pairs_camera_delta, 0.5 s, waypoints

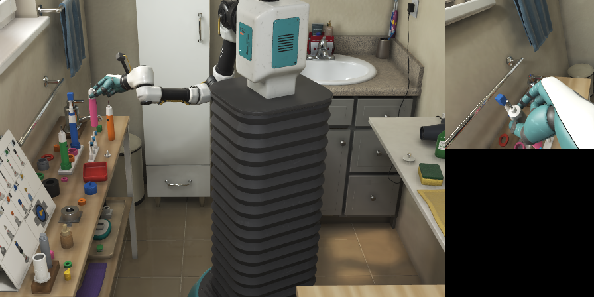R -479 -201 2181, -83 55 1, -28 -43 86, 9, tips 15 30 124, 15 63 125, 7 45 63, -10 43 56, -22 42 51. Base. Camera 1040, 0 -90 -44

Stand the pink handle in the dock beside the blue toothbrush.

position x=-63 y=+64 z=+6 rotation rx=-0.1 ry=+8.9 rz=+4.3 grip=-9 thumb thumb_x=+3 thumb_y=+27 thumb_z=-11 index index_x=+5 index_y=-26 index_z=-11 middle middle_x=+0 middle_y=+0 middle_z=+0 ring ring_x=+0 ring_y=-1 ring_z=+0 little little_x=+1 little_y=-1 little_z=+0 | base forward=+0 left=+0 turn_left=+0.0
